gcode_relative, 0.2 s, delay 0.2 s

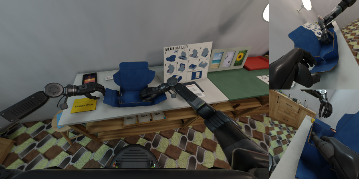R 447 -87 814, -19 33 -92, 4 94 33, 0, tips 63 96 79, 23 80 105, 4 84 111, -13 78 106, -31 69 91. L 421 219 919, 19 -36 -92, -44 80 -40, 27, tips 16 -27 123, 21 -68 125, 4 -70 125, -12 -72 122, -28 -74 109. Base. Head 0 48. Camera 86 2 1384, 64 0 -77, 0 -100 0

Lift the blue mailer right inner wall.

T2 G91 G1 X1.7 Y3.2 Z-29.9 A-1.1 B-0.6 C-0.5 S34.3
